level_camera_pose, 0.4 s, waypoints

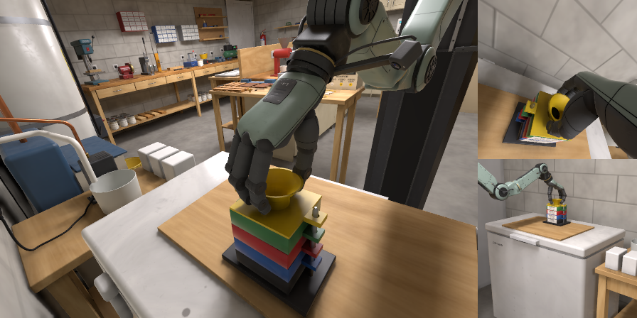R 43 202 271, -1 100 0, -85 -1 -53, 50, tips 19 23 148, 28 94 149, 5 90 150, -16 87 145. Camera 373, -5 46 88, 100 10 0
R511550318499600500415499447050t500500500i500500500m500500500r500500500

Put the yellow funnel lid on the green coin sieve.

R511551318499600500415499447057t500495500i500504500m500505500r500505500
